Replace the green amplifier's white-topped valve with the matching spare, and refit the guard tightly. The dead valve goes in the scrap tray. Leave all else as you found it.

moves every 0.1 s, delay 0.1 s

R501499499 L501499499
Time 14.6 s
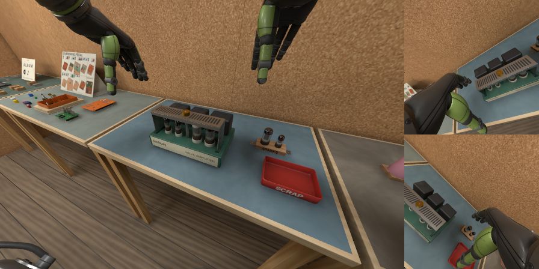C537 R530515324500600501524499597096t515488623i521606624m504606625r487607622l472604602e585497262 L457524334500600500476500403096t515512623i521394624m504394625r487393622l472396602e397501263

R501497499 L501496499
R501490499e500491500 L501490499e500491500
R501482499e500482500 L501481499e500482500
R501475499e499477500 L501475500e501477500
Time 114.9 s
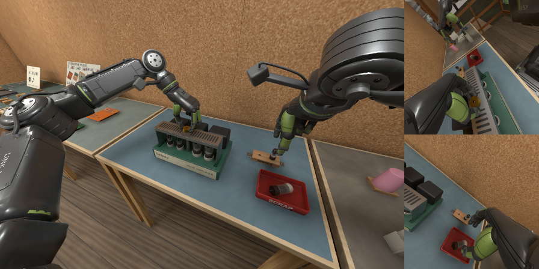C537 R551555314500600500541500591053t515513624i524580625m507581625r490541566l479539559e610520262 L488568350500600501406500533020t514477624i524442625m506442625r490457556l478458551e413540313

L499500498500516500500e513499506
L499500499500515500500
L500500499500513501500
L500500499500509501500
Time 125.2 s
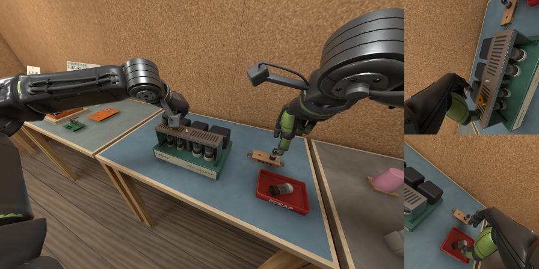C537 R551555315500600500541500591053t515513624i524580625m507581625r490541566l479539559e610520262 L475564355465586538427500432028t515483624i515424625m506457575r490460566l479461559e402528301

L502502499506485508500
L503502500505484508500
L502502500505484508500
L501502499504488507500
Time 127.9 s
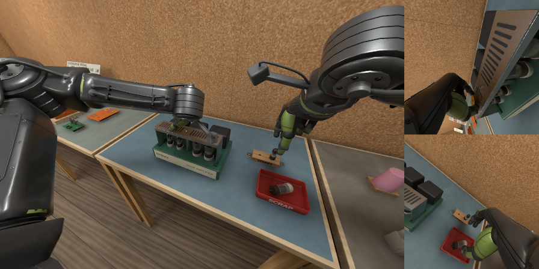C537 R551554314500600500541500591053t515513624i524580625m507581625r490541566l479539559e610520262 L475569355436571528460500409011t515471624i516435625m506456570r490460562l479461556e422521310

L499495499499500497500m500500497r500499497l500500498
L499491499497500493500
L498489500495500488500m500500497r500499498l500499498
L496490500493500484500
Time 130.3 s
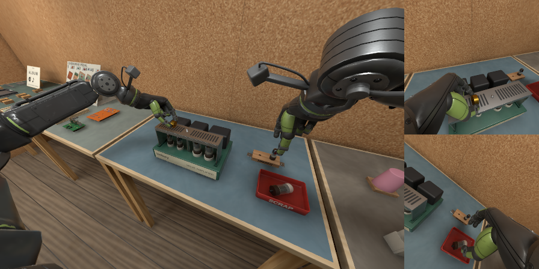C537 R551555315500600500541500591053t515513624i524580625m507581625r490541566l479539559e611520262 L473566356556579475459500409011t515471624i515435625m506455562r489458556l478458551e387549292

L500501499497500493500
hold
hold
hold
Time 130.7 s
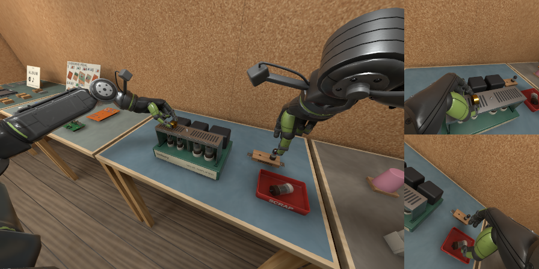C537 R551555315500600500541500591053t515513624i524580625m507581625r490541566l479539559e611520262 L473567357565570471459500409011t515471624i515435625m506455562r489458556l478458551e385551291

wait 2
L500500498
hold
L501500499t500487496r500499499
L501500499
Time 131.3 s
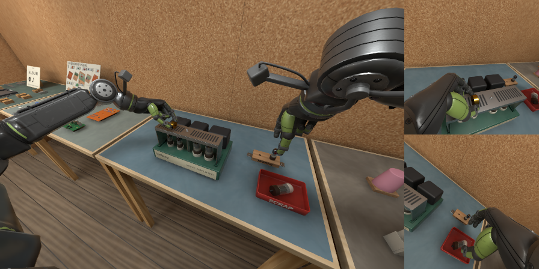C537 R551555315500600500541500591053t515513624i524580625m507581625r490541566l479539559e611520262 L473567356565570471460500409011t515471624i515435625m506455562r489458556l478458551e385551290

L501501499
hold
L501499499
hold
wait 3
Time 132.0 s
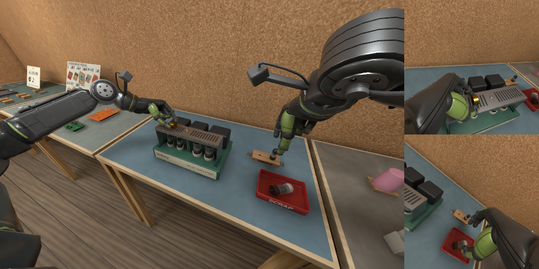C537 R551555315500600500541500591053t515513624i524580625m507581625r490541566l479539559e611520262 L473568357565570471459500409011t514471624i515435625m506455562r490457556l478458551e385552291

hold
Lt501487497
L501499498t500494499i501506499
Lt500501500i500499500
Lt500502500i500497500
Lt500504500i500496500
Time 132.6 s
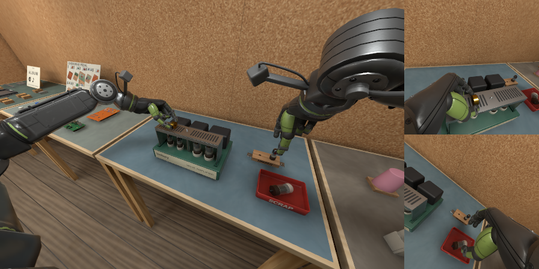C537 R551555315500600500541500591053t515513624i524580625m507581625r490541566l479539559e611520262 L473568357565570471460500409013t514472624i515434625m506455562r490457556l478458551e385552291

Lt500507500i500493500m500501503r500501502l500501502
Lm500501507r500501503l501502503
Lt501504500m500501509r500502507l501502505
Li500499500r500500505l501501503
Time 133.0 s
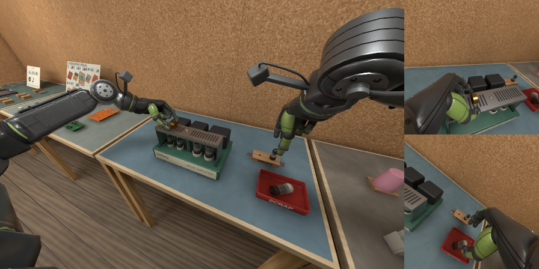C537 R551555315500600500541500591053t515513624i524580625m507581625r490541566l479539559e611520262 L473568356565570471459500409022t514478624i515427625m506456566r490458557l478460553e385552290

L501498499501500503500m500500505r500501503
L501497499502500506500r500500502l500500502
L503497498504500510500r500500502
L504497497507500515500r500500502
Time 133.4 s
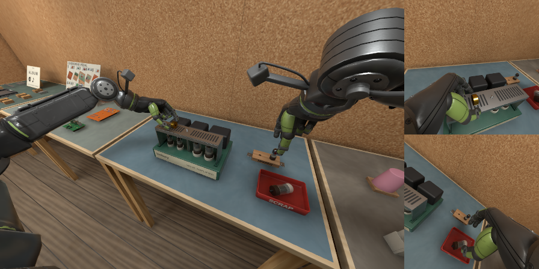C537 R551555315500600500541500591053t515513624i524580625m507581625r490541566l479539559e611520262 L473568356561575473460499409024t515480624i515426625m506457573r490459563l478461557e386551291

L504497497508500517500r500500502l500500502
L504497497508500517500
L504497497508500517500r500500502
L504497497508500517500l501500501
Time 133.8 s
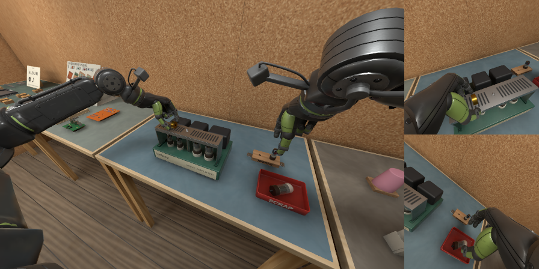C537 R551555315500600500541500591053t515513624i524580625m507581625r490541566l479539559e611520262 L473568356540590482460500409024t515480624i515426625m506457574r490459565l478461559e388547294

L504498497507500518500
L504498497507500518500
L505498497508500517500e513485509
L505499497508500517500e513484508
